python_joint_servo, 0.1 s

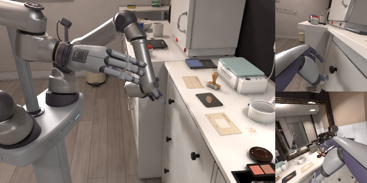R joints -17 -8 120 72 -11 -34, 476 -162 1157, 56 62 -55, 82 -49 29, 106, tips 16 -12 136, 28 115 137, 6 116 138, -18 116 134. L joints -8 51 108 95 -77 32, 477 324 799, 58 39 -72, 53 -85 -4, 22, tips 17 -20 137, 25 -81 138, 6 -37 98, -11 -30 88. Camera 702 -756 1422, -27 84 -47, 95 31 0
right.servo_j([-0.293, -0.131, 2.089, 1.252, -0.190, -0.591])
right.gripper.move(0.106)
right.move_thumb(0.016, -0.012, 0.136)
right.move_index(0.028, 0.115, 0.137)
right.move_middle(0.006, 0.116, 0.138)
right.move_ring(-0.018, 0.116, 0.134)
left.servo_j([-0.145, 0.891, 1.887, 1.654, -1.351, 0.554])
left.gripper.move(0.022)
left.move_thumb(0.017, -0.020, 0.137)
left.move_index(0.025, -0.081, 0.138)
left.move_middle(0.006, -0.037, 0.098)
left.move_ring(-0.011, -0.030, 0.088)

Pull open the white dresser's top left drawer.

left.servo_j([-0.126, 0.905, 1.851, 1.642, -1.345, 0.531])
left.gripper.move(0.015)
left.move_thumb(0.017, -0.026, 0.136)
left.move_index(0.025, -0.075, 0.137)
left.move_middle(0.005, -0.035, 0.097)
left.move_ring(-0.011, -0.030, 0.086)
